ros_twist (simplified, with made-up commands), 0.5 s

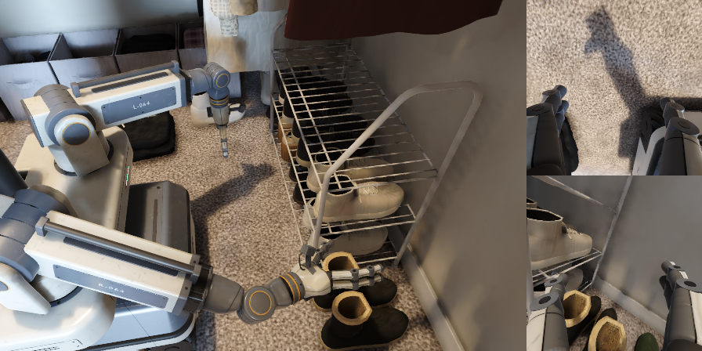R 657 -207 358, 92 36 -16, 39 -82 42, 126, tips 0 -75 146, 12 74 147, -12 74 147. L 417 373 242, 0 0 -100, 0 -100 0, 126, tips 0 75 145, 12 -74 147, -12 -74 147. Camera 408 -585 1069, 10 67 -73, 99 -16 -1

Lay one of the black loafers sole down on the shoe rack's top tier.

right_twist: {linear: {x: -0.001, y: 0.000, z: -0.009}, angular: {x: 0.00, y: 0.00, z: 0.00}}
right_gripper: {position: 0.126}
right_thumb: {thumb_x: 0.000, thumb_y: 0.000, thumb_z: 0.000}
right_index: {index_x: 0.000, index_y: 0.000, index_z: 0.000}
right_middle: {middle_x: 0.000, middle_y: 0.000, middle_z: 0.000}
left_twist: {linear: {x: 0.000, y: 0.000, z: -0.011}, angular: {x: 0.00, y: 0.00, z: 0.00}}
left_gripper: {position: 0.126}
left_thumb: {thumb_x: 0.000, thumb_y: 0.000, thumb_z: 0.000}
left_index: {index_x: 0.000, index_y: 0.000, index_z: 0.000}
left_middle: {middle_x: 0.000, middle_y: 0.000, middle_z: 0.000}
